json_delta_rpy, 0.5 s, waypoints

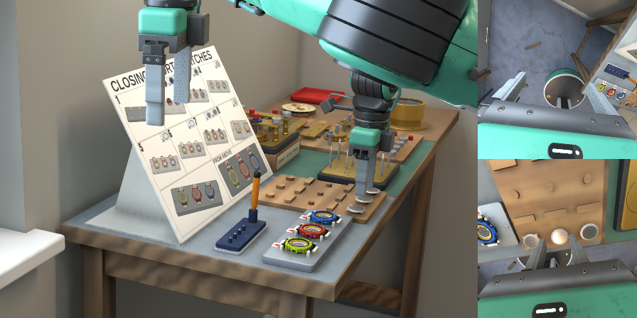R 386 -313 47, 0 0 -100, -22 -97 -1, 42. L 628 216 309, 0 0 -100, 0 -100 0, 110. Base. Camera 373 1141 545, 17 -94 -30, -98 -19 4

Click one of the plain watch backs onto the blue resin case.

{"right": {"position": {"x": -0.8, "y": -5.6, "z": -7.8}, "rotation": {"roll": -0.5, "pitch": 0.0, "yaw": 0.4}}, "left": {"position": {"x": 0.9, "y": 0.4, "z": -0.5}}}
